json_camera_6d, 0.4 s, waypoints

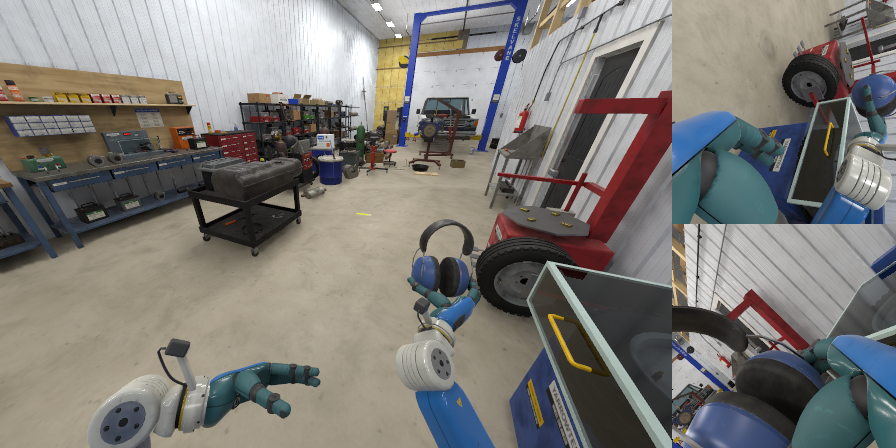R 252 135 543, 0 -46 89, 100 0 0, 96, tips 15 -23 117, 21 114 116, 4 113 120. L -57 262 355, 97 0 -26, -25 -24 -94, 96, tips 15 12 123, 21 -106 124, 4 -106 125. Base. Head 0 27. Camera 1545, 0 -89 -46
{"right": {"position": [0.252, 0.135, 0.543], "rotation": [-0.001, -0.890, -0.456, 1.000, -0.001, 0.001], "gripper": 0.096, "thumb": [0.015, -0.023, 0.117], "index": [0.021, 0.114, 0.116], "middle": [0.004, 0.113, 0.120]}, "left": {"position": [-0.057, 0.262, 0.355], "rotation": [0.059, -0.970, 0.236, -0.251, -0.243, -0.937], "gripper": 0.096, "thumb": [0.015, 0.012, 0.123], "index": [0.021, -0.106, 0.124], "middle": [0.004, -0.106, 0.125]}, "base": [0.000, 0.000, 0.000], "head": [0.001, 0.470]}

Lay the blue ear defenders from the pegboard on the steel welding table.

{"right": {"position": [0.252, 0.135, 0.542], "rotation": [-0.002, -0.890, -0.457, 1.000, -0.003, 0.001], "gripper": 0.096, "thumb": [0.016, 0.003, 0.124], "index": [0.020, 0.101, 0.120], "middle": [0.005, 0.095, 0.123]}, "left": {"position": [-0.057, 0.262, 0.354], "rotation": [0.059, -0.970, 0.235, -0.251, -0.243, -0.937], "gripper": 0.096, "thumb": [0.015, 0.012, 0.123], "index": [0.021, -0.106, 0.124], "middle": [0.004, -0.106, 0.125]}, "base": [0.091, 0.045, 0.035], "head": [0.002, 0.470]}
